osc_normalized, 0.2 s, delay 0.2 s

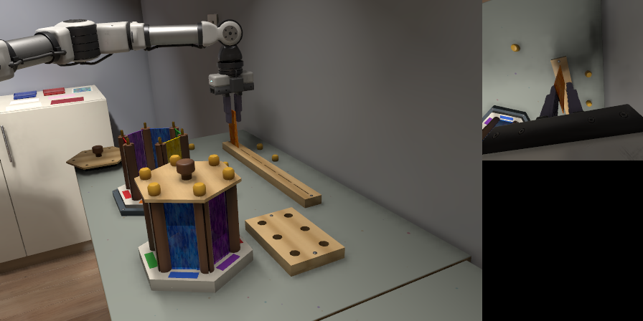R 832 258 100, 0 0 -100, 99 14 -1, 17. Base. Camera 551 -798 388, 25 90 -35, 96 -29 -5

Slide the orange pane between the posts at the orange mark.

[0.000, 0.000, 0.000, 0.000, 0.000, 0.000, 0.84, 0.000, 0.000, 0.000]
